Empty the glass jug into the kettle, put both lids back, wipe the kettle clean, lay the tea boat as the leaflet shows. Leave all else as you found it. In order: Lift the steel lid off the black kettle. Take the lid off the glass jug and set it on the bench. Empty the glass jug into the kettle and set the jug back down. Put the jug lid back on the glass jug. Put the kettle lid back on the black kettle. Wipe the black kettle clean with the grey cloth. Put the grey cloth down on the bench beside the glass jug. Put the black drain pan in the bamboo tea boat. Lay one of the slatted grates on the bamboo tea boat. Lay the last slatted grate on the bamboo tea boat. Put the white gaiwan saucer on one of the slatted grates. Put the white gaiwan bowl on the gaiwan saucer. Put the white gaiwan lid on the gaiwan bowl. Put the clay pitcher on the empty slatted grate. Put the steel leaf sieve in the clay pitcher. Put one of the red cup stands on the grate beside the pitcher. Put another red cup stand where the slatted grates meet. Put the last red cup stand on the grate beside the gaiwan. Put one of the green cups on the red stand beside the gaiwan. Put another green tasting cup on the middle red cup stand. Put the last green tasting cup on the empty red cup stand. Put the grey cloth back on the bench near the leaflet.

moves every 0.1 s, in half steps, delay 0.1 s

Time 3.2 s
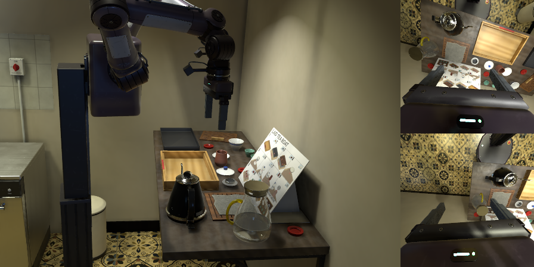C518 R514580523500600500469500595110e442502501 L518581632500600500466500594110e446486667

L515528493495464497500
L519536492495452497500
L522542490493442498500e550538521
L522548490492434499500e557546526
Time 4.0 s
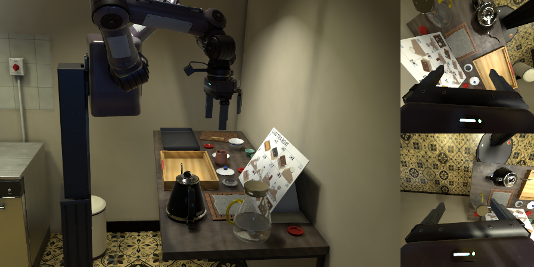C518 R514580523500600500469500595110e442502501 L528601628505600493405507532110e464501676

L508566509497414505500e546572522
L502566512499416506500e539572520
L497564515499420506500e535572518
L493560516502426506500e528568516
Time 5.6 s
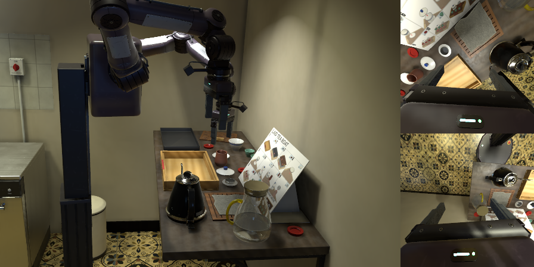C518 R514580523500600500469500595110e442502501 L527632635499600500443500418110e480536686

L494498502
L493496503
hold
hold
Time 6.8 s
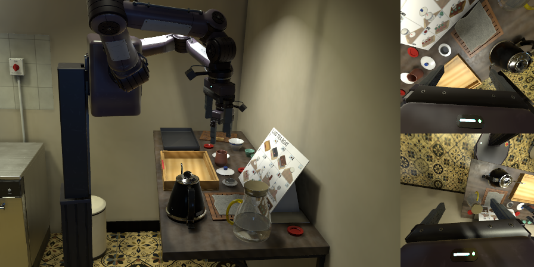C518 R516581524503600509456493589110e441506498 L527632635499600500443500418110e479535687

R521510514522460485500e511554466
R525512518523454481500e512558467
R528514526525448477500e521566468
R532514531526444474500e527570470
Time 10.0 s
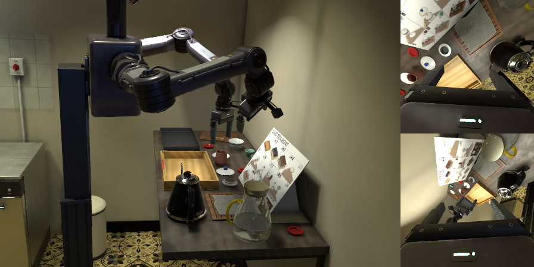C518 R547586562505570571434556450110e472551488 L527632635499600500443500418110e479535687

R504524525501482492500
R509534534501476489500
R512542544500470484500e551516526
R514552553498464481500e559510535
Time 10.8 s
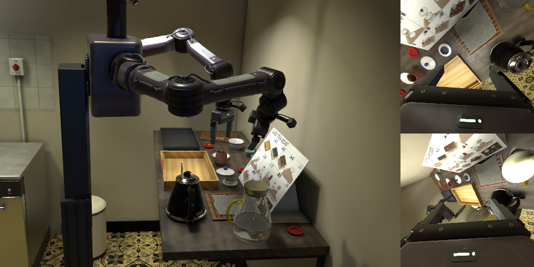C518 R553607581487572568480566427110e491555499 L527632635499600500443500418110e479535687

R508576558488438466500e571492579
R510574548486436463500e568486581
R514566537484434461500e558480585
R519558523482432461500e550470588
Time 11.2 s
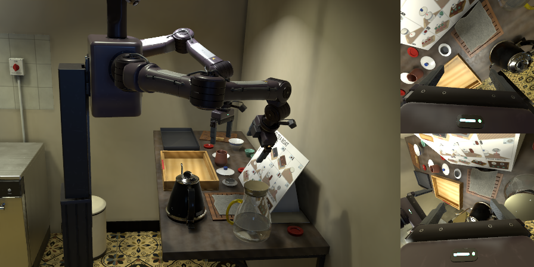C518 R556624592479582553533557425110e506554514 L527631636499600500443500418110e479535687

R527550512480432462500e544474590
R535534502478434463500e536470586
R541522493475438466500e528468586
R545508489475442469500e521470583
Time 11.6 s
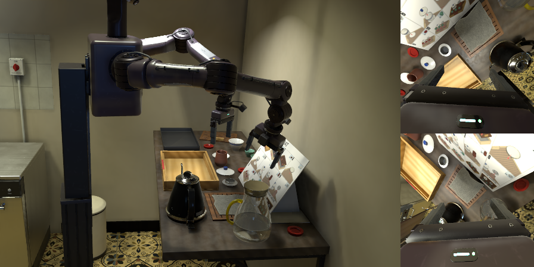C518 R563634594482594528580530448110e515548531 L527632635499600500443500418110e479535687

R546498486479448473500e513470574
R543490486480456478500
R540484489482464481500
R529484492485472484500
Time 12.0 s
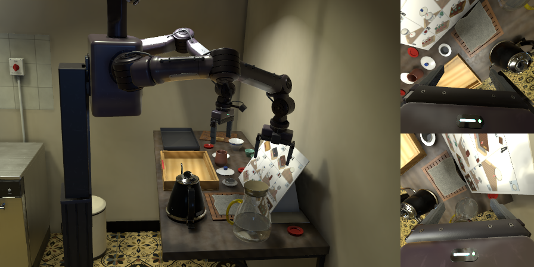C518 R574634591494600507597507479110e518540545 L527632635499600500443500418110e479535687

R518488493490482490500
R507492497493492495500
hold
R496498501500500500500
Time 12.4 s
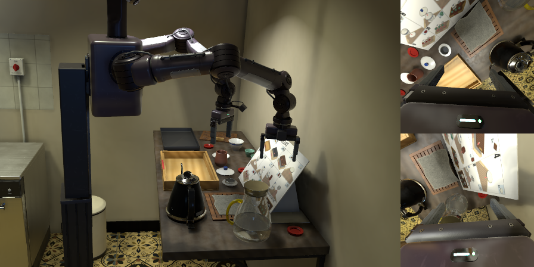C518 R578632590500600500600500490110e518538551 L527631635499600500443500418110e479535687

hold
hold
hold
hold
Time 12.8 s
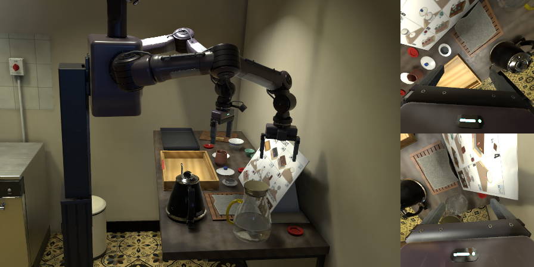C518 R578632590500600500600500490110e518538551 L527632635499600500443500418110e479535687

R494498499
hold
hold
hold
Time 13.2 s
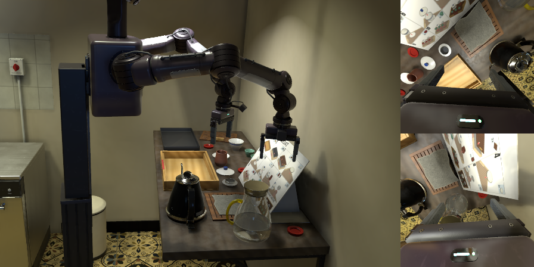C518 R578632590500600500600500490110e518538551 L527632635499600500443500418110e479535687

B497497502
B491489507
B483480513
R491496492 B476471519
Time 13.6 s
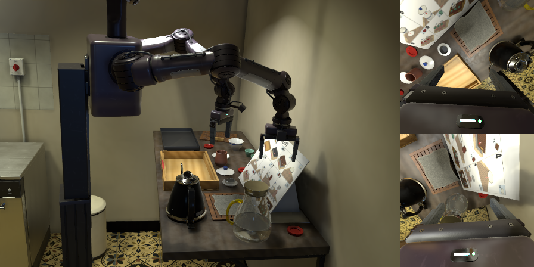C518 R578632590499600500600501492110e517538549 L525632635499600499444499417110e478535685

L493496488502500499500 B470464523
B466458527
B463454530
B461451532
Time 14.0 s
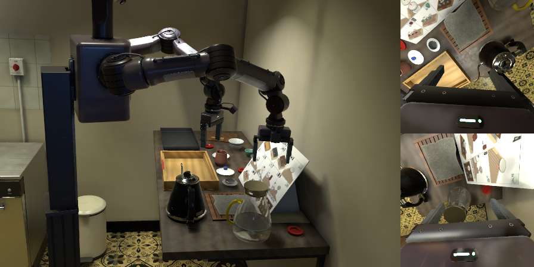C518 R570631581500600500600500499110e514537537 L514631621500600500451500413110e465535671

B460450532
L498500504 B461450532
B463453531
B465458528
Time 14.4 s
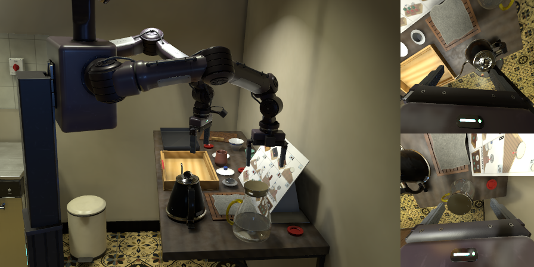C518 R563632570500600500600500509110e511538522 L503632605500600500460500408110e449535649

B470464523
B476470519
B482479514
B489488509
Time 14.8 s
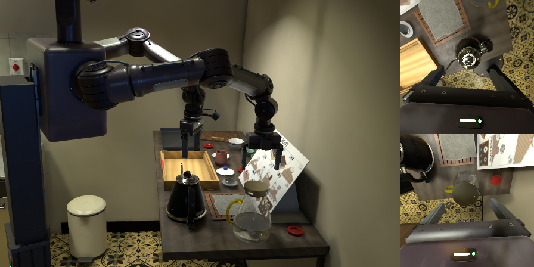C518 R558631562500600500599500516110e509538511 L496631593500600500466500406110e438535632

hold
hold
hold
hold
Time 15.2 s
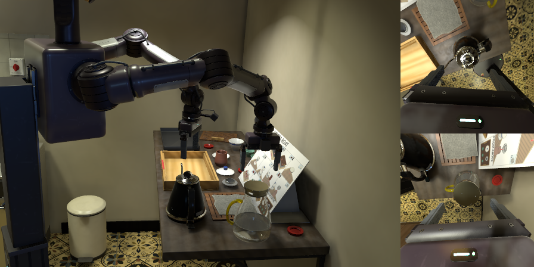C518 R557632562500600500599500517110e509538509 L495632593500600500467500406110e436535629

hold
R492526493 L492524493502500499460
R490556500502498499500 L493552498502500499460
R493568503e504552517 L494564502500500500460
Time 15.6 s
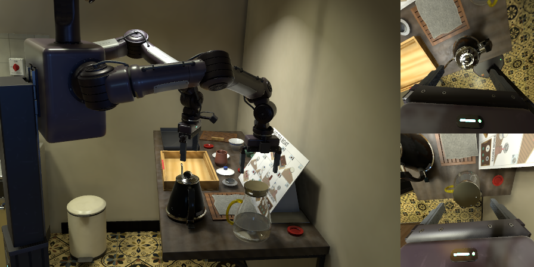C518 R556636561500600500599500517110e510539508 L495636592500600501467500406109e436536629

R494560505e503550516 L495562504499500498460
R494544502e500536516 L494558502499500498460
R494526499 L494550499500500500472
R493510498 L493536498
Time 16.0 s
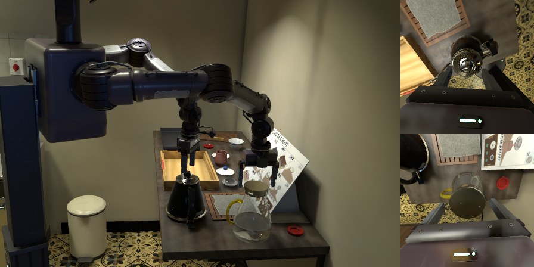C518 R556648562500600500598500518110e510547509 L495649592500600500467500406063e438544628

L495522497
hold
hold
R496498501500498500460 L497498503499500498460
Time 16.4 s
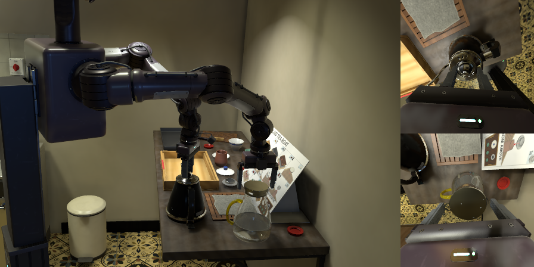C518 R556649562500600501598500518110e510548509 L494654592500600500467500406046e439548627

R496498501500498500460 L497500503500500500460
R497498500500500500460 L496498501502500499468
R496498498
hold
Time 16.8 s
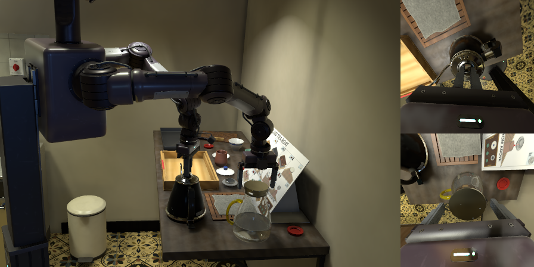C518 R556649562500600501598500518109e510548509 L494654592500600501467501406013e439548627

R496498498499500498460
R494498499500500500460
R494498499500500500490
R493496498499500498490
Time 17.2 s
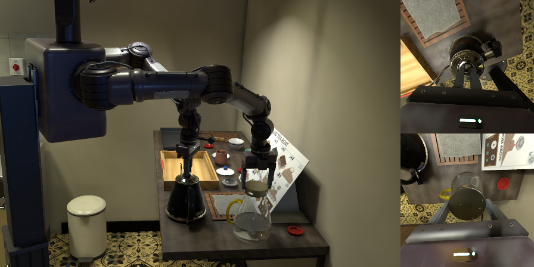C518 R556649562500600501598500518086e510548509 L494654592500600501467501406013e439548627

R496490498500500497490 L497494500
R497486500 L497486500
R494478499 L496478498
R496466498 L496468501
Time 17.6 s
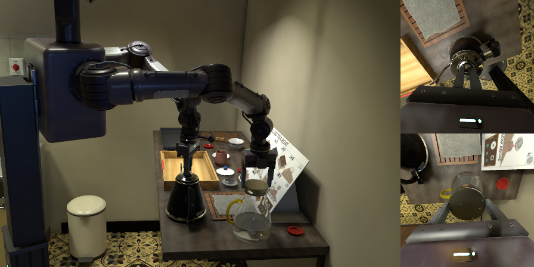C518 R556648562501600501598499518086e510548509 L494652592501600501467501406013e439547628

R497456500 L497458503
R487454500 L492454509
R450466489498500501500 L470474539
R409484476 L448496573498500501500
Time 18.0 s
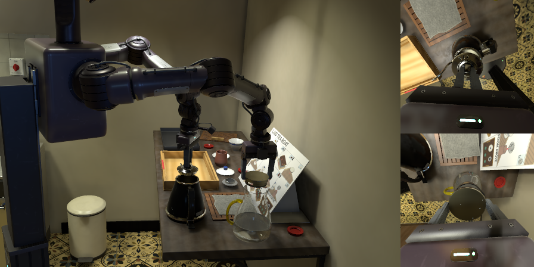C518 R554639562501600501598499518086e510543506 L494644593501600501467501406013e437542629

R391500472 L438506588
R390514475 L437506591
R395532474 L439508590
R400542475 L439508590e439492546
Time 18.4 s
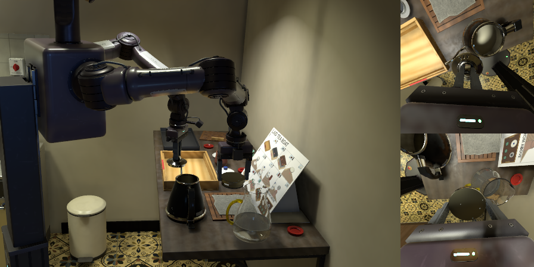C518 R532641556501600500598499518086e511541492 L481645613501600500467500406013e425540644

R406552475 L440508589e439492542
R409560476 L440506589e438496537
R413568478 L438506588e437500533
R418572478 L439506587e429510534
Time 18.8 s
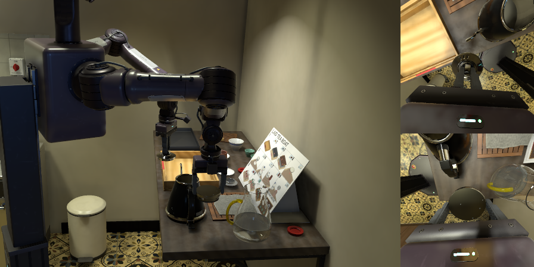C518 R511653551500600500598500518086e511546486 L468647633500600500467500406013e410539654

R423574480 L438506588e431520529
R427578482 L439508587e429526526
R435584483 L440508589e434526520
R446586484 L443506582
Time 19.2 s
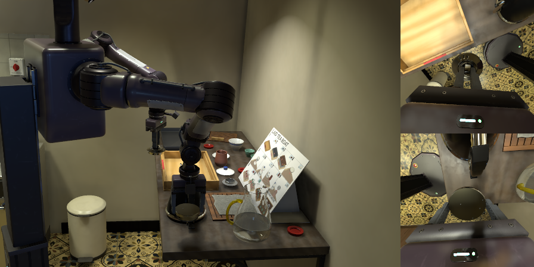C518 R495671547500600500598500518086e511556488 L455649652500600500467500406013e393542661

R467588491e491566518 L465502549
R485582494e489564512 L488500514501500502500
R498554494
R502524496
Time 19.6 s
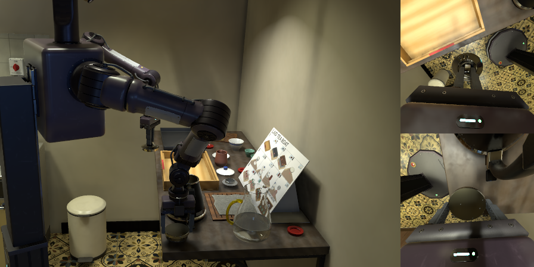C518 R489689545500600500598500518086e510570492 L449650662500600500467500406013e384544663

R500510497
R497506497500500500524
hold
R497500500
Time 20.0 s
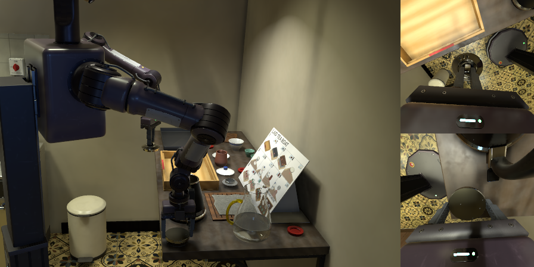C518 R489692545500600500598500518086e509572493 L449650662500600500467500406013e384544663

hold
hold
hold
hold
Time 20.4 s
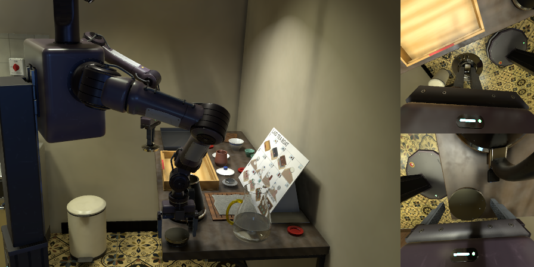C518 R489692545500600500598500518110e509572493 L449650662500600500467500406013e384544663

hold
hold
R500498497
R503498497 L500498497
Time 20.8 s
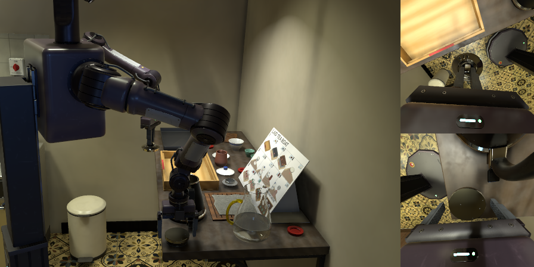C518 R489692545500600500598500518110e509572493 L449650662500600500467500406013e384544663

R503500497
hold
hold
hold
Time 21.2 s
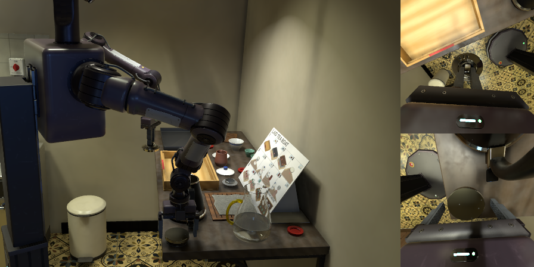C518 R490692545500600500598500518110e509572493 L450650662500600500467500406013e385544663

R499476498
R505456496503500500500
R537454483522500505500
R569462468543500509500 L499496496
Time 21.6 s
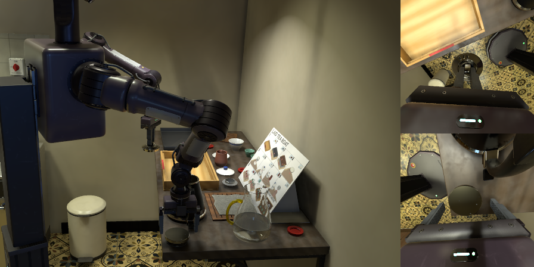C518 R491686545499600503598501519110e510569491 L449650662500600500467500406013e385544663

R589460464556500512500e457472337
R600456468560500511500e446484366
R606452479561500512500
R607448493563500511500
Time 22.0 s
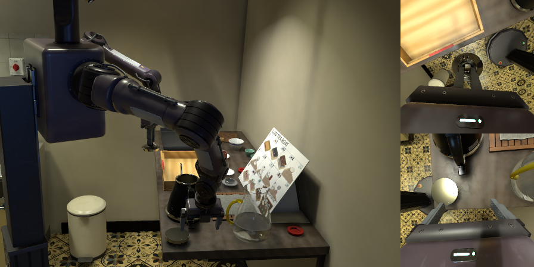C518 R511677538491590542598501518110e502562459 L450649661500600500467500406013e385544663

R606448505563500511500
R608446510563502511500
R606444520560502511500
R602444525560500511500
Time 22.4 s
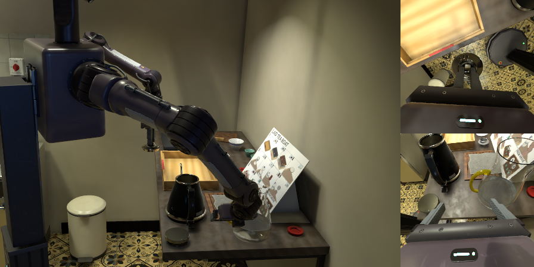C518 R536666539485560579598501518110e498565453 L450650661500600500467500406013e385544663

R585450529552500510500
R564462526539500507500
R557468529535500505500
R546474525531502506500
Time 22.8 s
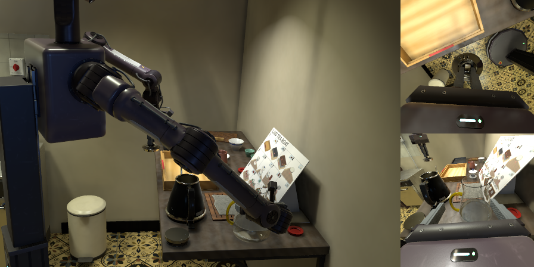C518 R555656544481528594598500520110e499580465 L450649661500600500467500406013e385544663

R521486514517502505500
hold
hold
hold
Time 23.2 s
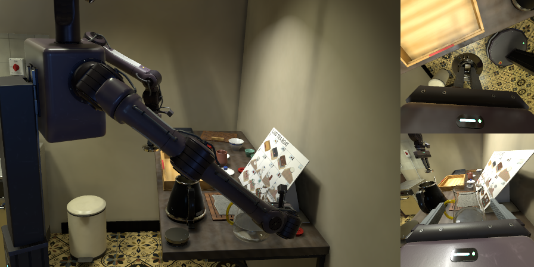C518 R559653547481518597598500519110e498590476 L450650661499600500467500406013e385544663

hold
hold
R495496504
R494496505
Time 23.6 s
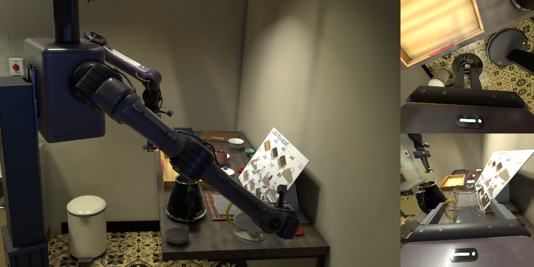C518 R559653547481518597598500519110e498590475 L450649661500600500467500406013e385544663

hold
hold
hold
R495498504
